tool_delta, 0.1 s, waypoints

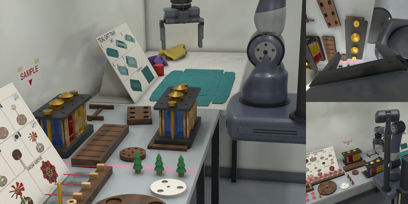R 85 322 1643, 1 100 0, 99 -1 14, 110. Base. Camera 620, -1 30 95, 100 3 0

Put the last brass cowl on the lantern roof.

done
